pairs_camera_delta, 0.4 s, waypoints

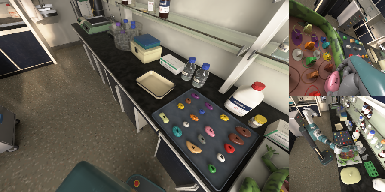R 609 338 433, 5 49 87, -98 -12 13, 39, tips 15 9 125, 15 81 125, 6 44 65, -10 41 58, -22 41 53. Base. Head 27 49. Camera 602, 0 -65 -76

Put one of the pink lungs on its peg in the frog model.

position x=+0 y=+7 z=+7 rotation rx=+0.0 ry=-0.1 rz=+0.0 grip=-15 thumb thumb_x=+1 thumb_y=+7 thumb_z=+0 index index_x=+0 index_y=-6 index_z=+0 middle middle_x=+0 middle_y=+0 middle_z=+0 ring ring_x=+0 ring_y=+0 ring_z=+0 little little_x=+0 little_y=+0 little_z=+0 | base forward=+0 left=+0 turn_left=+0.0
